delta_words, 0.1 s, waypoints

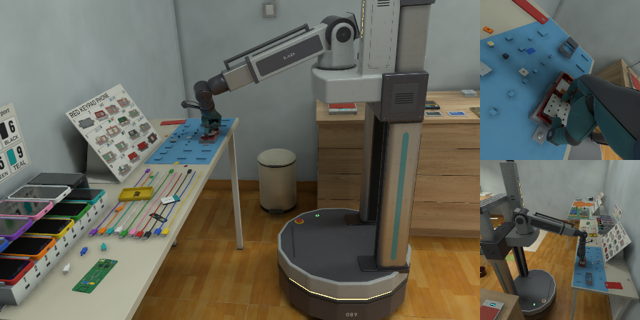R -178 600 1648, -3 99 -15, 16 16 97, 16, tips 16 22 105, 17 73 105, 7 32 73, -8 29 66, -17 31 59. Base. Camera 1405, -3 40 91, 100 7 0

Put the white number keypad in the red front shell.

R down 4 near 2 tipaway 0 close 15t500505498i500496499m500500500r500499499l501500501 B500500500
